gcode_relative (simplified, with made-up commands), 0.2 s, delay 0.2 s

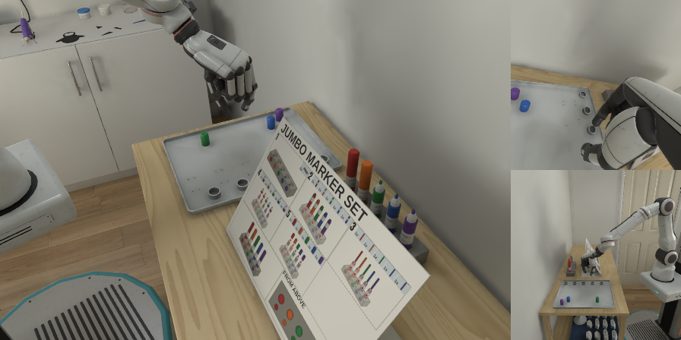R 617 -129 182, 2 -2 -100, 58 -81 2, 21, tips 21 37 177, 21 96 178, 9 62 105, -14 57 94, -30 55 85. Base. Camera 130 -900 715, 44 63 -64, 79 -61 -6

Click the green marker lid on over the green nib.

G91 G1 X-10.0 Y38.0 Z-25.8 A0.0 B0.0 C0.0 S20.4
